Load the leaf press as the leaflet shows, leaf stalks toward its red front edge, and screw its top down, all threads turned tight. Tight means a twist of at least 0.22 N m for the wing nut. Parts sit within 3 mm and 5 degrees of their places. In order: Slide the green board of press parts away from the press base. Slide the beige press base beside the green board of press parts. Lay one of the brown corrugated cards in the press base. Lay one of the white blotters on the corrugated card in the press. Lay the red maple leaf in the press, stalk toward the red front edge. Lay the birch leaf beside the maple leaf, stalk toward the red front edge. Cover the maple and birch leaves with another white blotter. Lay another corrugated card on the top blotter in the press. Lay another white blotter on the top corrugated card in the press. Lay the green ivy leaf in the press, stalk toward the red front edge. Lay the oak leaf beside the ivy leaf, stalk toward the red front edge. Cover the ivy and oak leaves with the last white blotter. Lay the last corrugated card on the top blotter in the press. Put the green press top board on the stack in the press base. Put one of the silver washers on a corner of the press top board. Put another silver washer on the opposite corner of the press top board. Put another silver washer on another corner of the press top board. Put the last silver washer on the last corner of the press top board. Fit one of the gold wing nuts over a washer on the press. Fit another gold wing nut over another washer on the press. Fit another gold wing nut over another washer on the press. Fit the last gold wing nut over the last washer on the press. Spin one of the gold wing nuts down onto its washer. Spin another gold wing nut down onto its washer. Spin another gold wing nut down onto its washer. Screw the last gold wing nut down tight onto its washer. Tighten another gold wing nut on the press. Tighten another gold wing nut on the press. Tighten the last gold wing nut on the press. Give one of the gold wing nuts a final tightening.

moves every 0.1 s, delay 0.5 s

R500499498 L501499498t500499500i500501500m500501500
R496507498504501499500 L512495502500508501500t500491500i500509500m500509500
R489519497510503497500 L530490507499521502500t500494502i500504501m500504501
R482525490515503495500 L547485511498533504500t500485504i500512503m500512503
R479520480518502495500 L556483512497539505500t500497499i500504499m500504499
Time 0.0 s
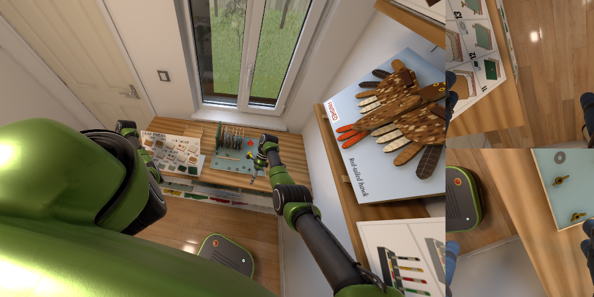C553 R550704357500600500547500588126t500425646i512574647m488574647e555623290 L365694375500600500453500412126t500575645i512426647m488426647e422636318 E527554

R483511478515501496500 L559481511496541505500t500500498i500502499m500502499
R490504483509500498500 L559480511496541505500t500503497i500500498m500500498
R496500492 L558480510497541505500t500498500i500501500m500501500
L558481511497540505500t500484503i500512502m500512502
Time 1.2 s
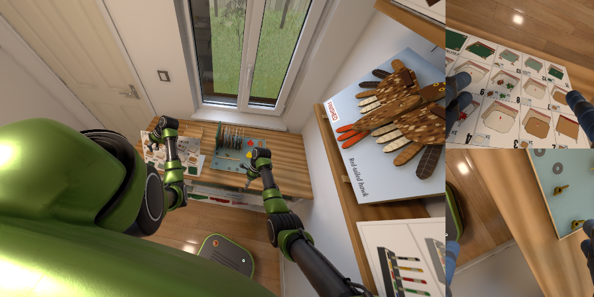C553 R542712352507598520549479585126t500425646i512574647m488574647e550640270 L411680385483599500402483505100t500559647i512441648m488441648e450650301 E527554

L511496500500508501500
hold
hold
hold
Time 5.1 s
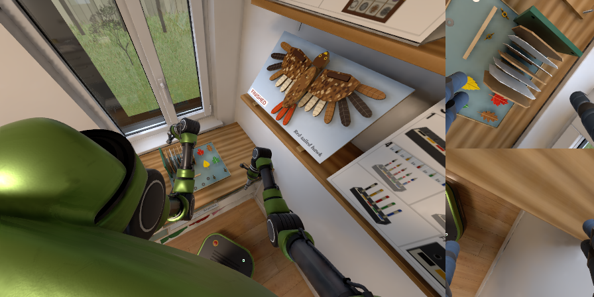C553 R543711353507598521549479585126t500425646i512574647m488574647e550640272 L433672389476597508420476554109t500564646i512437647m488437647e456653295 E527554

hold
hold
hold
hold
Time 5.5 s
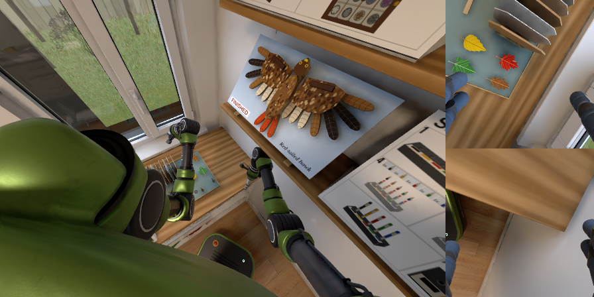C554 R542712351507598520549479585126t500425646i512574647m488574647e550641268 L432672387476597507420476554109t500564646i512437647m488437647e456653292 E527554

hold
hold
hold
hold
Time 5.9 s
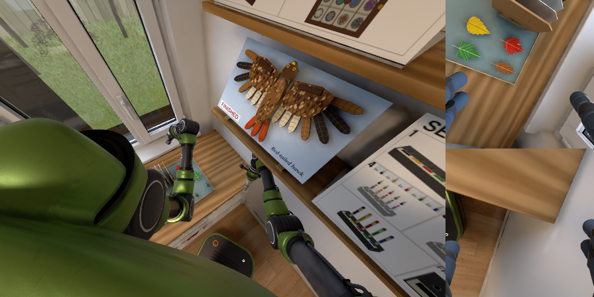C553 R542712351507598520549479585126t500425646i512574647m488574647e549641268 L432672387476597508419476554109t500564646i512437647m488437647e455653292 E527554

hold
hold
R500501498 L500501498
R501508499e500507503 L501508499e500508502
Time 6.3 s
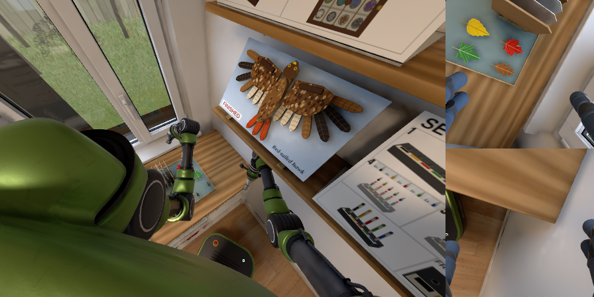C553 R542712352507598520549479585126t500425646i512574647m488574647e550640270 L432672388476597508420476554109t500564646i512437647m488437647e455653293 E527554

R501517500e500516503 L501517500e500517502
R501527499e500524502 L501526499e500525501
R501531499e500526502 L501530499e500527500
R500531499e500526502 L500530498e500527499
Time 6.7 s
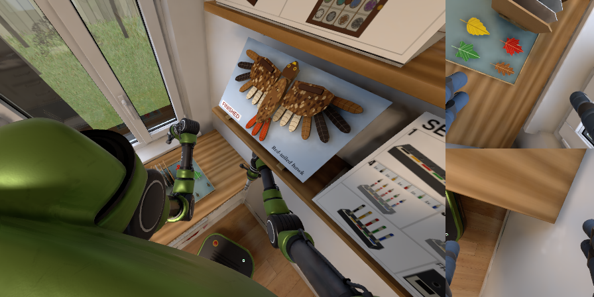C553 R542712352507598520549479585126t500425646i512574647m488574647e550641270 L432672388476597508419476554109t500564646i512437647m488437647e455653293 E527554

R500528498e500526502 L500528498e500527500
R500524498e500526501 L500525498e500527501
R500519498e500527500 L501520498e500526504
R501512499e500519501 L501511499e500518504
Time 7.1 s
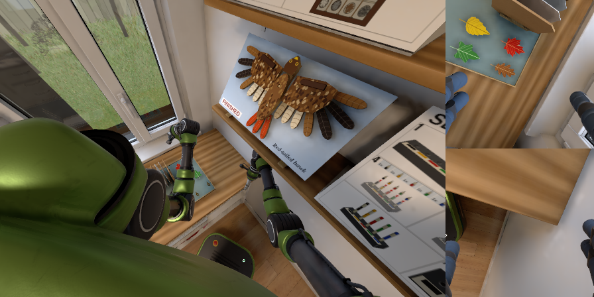C553 R542712352507598520549479585126t500425646i512574647m488574647e550642270 L432673388476597508420476554109t500564646i512437647m488437647e455654293 E527554

R501505499
hold
hold
hold
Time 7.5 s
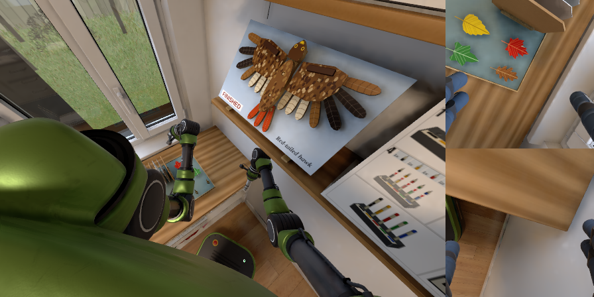C553 R542713352507598520549479585126t500425646i512574647m488574647e550642270 L432673388476597508420476554109t500564646i512437647m488437647e455654293 E527554

E508501
E532504
E566509
E598513
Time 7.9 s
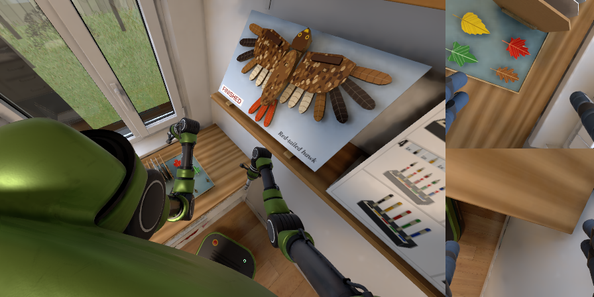C553 R542711352507598520549479585126t500425646i512574647m488574647e550641270 L433672388476597508420476554109t500564646i512437647m488437647e455653294 E527554

E615516
E613516
E590513
E556508
hold
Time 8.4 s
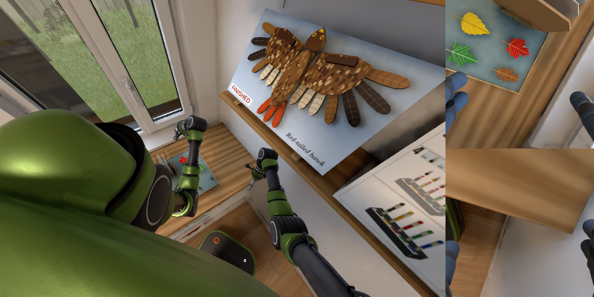C554 R559711345510598519561479577126t500425646i512574647m488574647e554640262 L456671396478597511428476565109t500564646i512437647m488437647e464652299 E536555

hold
hold
hold
hold
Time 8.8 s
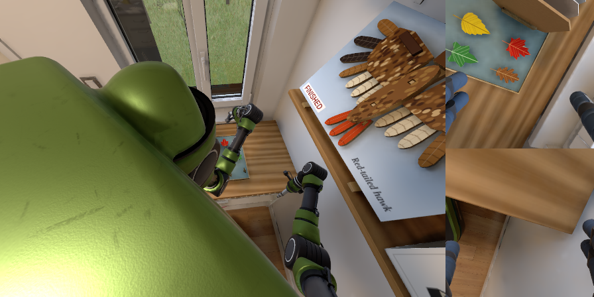C558 R601710306517598513588479542126t500425646i512574647m488574647e560639235 L532670399485597520465476591109t500564646i512437647m488437647e496651308 E562559

hold
R501510483503499500500 L506521488497507499500
R502521467506499500500 L514542477493513498500
R503530453509499500500 L519561467491519497500
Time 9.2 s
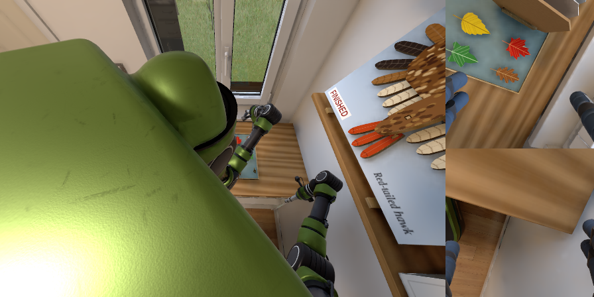C558 R604710303518598512590479538126t500425646i512574647m488574647e560639233 L538670398486597521468476592109t500564646i512437647m488437647e499651308 E564559

R503530453510499500500 L521564464490520496500
R502521465 L521565463490521495500
L521566464490520495500
L521566464490520495500
L520563466491519495500
L513544475494514496500
